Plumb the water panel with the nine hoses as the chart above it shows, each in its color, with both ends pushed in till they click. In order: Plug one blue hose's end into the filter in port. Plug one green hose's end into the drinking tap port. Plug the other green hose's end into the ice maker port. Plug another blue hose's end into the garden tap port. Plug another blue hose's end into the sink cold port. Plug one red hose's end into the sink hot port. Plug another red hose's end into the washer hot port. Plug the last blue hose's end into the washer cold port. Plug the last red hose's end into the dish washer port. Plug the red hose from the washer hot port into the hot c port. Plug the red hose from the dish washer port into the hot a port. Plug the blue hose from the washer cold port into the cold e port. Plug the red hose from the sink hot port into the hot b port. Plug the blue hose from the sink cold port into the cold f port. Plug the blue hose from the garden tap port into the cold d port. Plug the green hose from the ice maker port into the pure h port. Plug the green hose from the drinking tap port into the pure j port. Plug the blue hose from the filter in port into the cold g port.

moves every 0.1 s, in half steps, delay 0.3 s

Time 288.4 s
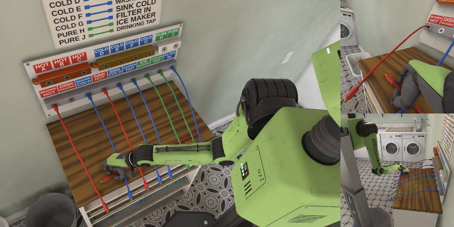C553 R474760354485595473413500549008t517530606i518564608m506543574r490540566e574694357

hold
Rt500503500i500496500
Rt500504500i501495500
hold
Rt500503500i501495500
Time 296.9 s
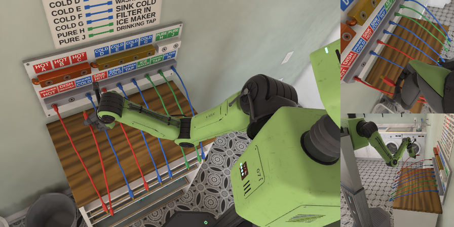C553 R452699376424564494553568550000t517537607i519553609m506546562r490544556e540685367

R498502501
R498500501m500500501
Rr500500501
hold
hold
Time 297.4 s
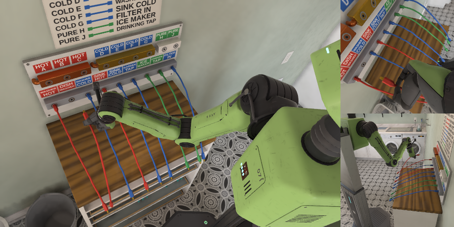C553 R452699377424564494553568550000t517537607i519553609m507546561r490544554e540685367

hold
hold
B501500500
B502500500
B503500500
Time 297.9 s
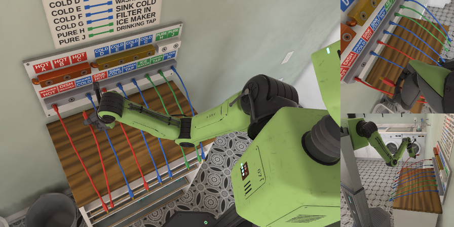C553 R452699377424564494553568550000t517537607i519553609m507546562r490544555e540684367

B503500500
B503500500
B504500500
B504500500
B505500500
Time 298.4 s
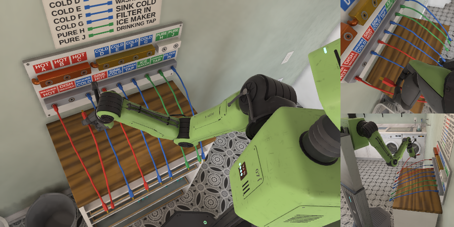C553 R451699377424564494553568550000t517537607i519553609m507546562r490544555e538684367

B505500500
B505500500
B505500500
B505500500
B505500500
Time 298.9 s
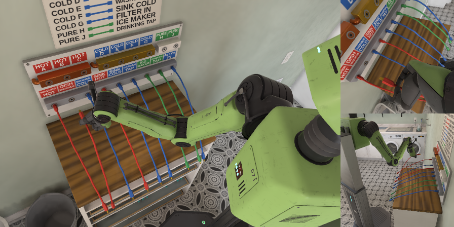C553 R448699377424564494553568550000t517537607i519553609m507546562r490544555e536684367

B505500500
B506500500
B506500500
B505500500
B504500500
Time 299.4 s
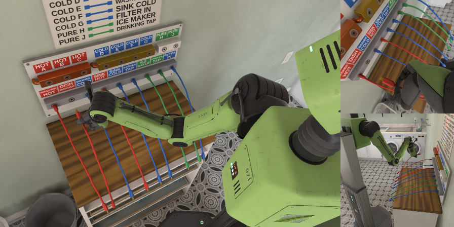C553 R446699377424564494553568550000t517537607i519553609m507546562r490544555e533684367

B504500500
B504500500
hold
B502500500
B502500500
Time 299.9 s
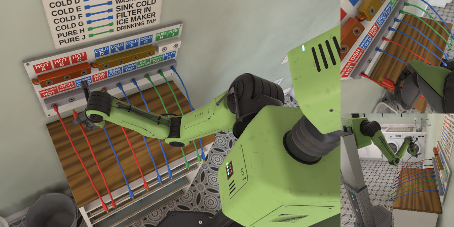C553 R443699377424564494553568550000t517537607i519553609m507546562r490544555e531684367

hold
B501500500
hold
hold
hold
